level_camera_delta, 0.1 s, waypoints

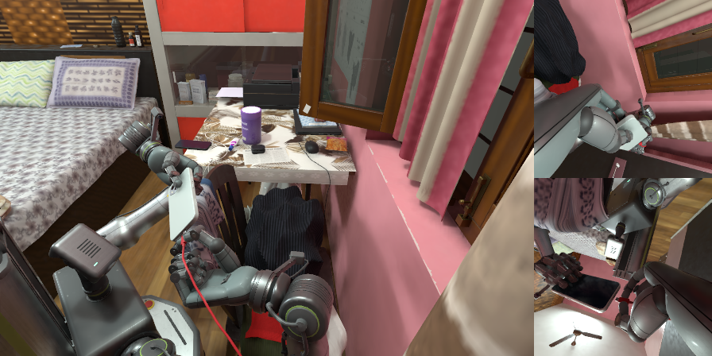R -155 365 375, -67 -60 44, -67 74 1, 0, tips 21 47 127, 23 70 129, 7 53 75, -12 51 67, -26 49 61. L -180 364 525, 28 -11 -95, -81 -55 -18, 5, tips 19 -41 148, 27 -65 149, 4 -62 149, -15 -59 144, -32 -61 130. Camera 1400, 0 55 84, 100 0 0

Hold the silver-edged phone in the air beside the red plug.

R504496502500500500501t503517490i502481488m500500500r500500500l501500501 L502496502499500499495t503478492i498515494m500504498r500501499l499499500
